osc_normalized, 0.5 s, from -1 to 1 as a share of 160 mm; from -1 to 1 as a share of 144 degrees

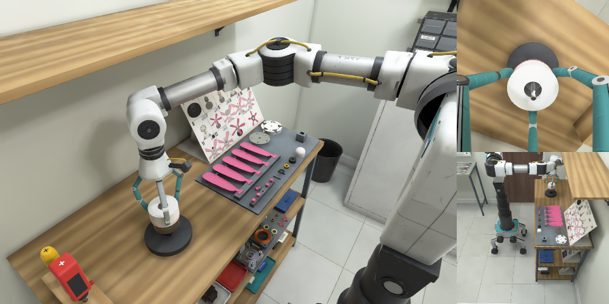R 560 152 922, 0 1 -100, 3 100 1, 77, tips 0 -45 199, 38 22 199, -39 23 199. Base. Camera 95 470 1544, 47 -63 -61, -80 -60 0

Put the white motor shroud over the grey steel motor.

[-0.007, 0.001, -0.081, 0.000, 0.000, 0.000, 0.30, 0.000, 0.000, 0.000, 0.000, 0.000, 0.000, 0.000, 0.000, 0.000, 0.000, 0.000, 0.000]
